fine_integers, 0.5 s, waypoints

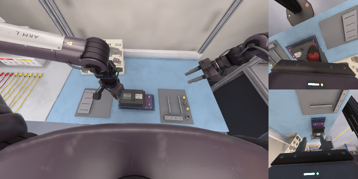R 447 -326 263, 0 67 -75, -100 0 1, 48. L 348 106 235, 0 0 -100, 50 87 0, 33. Base. Head 0 60. Camera 122 -2 692, 49 0 -87, 0 -100 0
44658,-32599,26283,-17921,18039,6920,4752,34751,10650,23471,-8151,-30336,28,3285,0,0,0,14,10511

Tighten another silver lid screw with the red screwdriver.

44645,-32608,26284,-17924,18038,6921,4752,34801,10577,22144,-15963,-27117,-15,0,0,-3,1,16,10510
